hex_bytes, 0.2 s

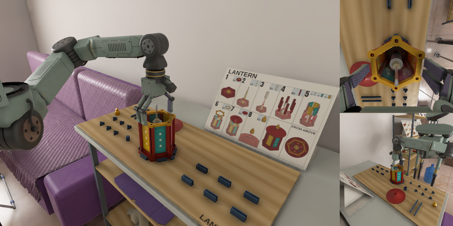R -46 325 645, 0 100 -1, -71 0 -71, 120. Base. Camera 480, 0 43 90, 100 0 0

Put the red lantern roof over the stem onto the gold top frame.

801801795800800800000800800800
